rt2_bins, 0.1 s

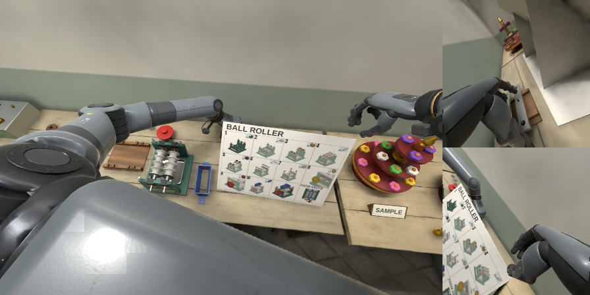R 521 -215 1148, 0 -1 -100, 78 62 0, 21, tips 17 28 123, 25 66 125, 6 65 125, -13 40 67. L 571 142 834, 4 -13 -99, -38 92 -14, 70, tips 16 12 122, 29 -105 123, 6 -44 75, -13 -41 66. Base. Head 22 60. Camera 112 25 1546, 46 18 -87, 37 -93 0

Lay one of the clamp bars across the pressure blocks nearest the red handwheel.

0 128 128 128 128 128 128 198 128 128 128 128 128 128 128 128 128 128 128 128 128 128 128 128 128 128 67 128 128 128 128 128 128 128 128 128 128 128 128 128 128 128 128 128
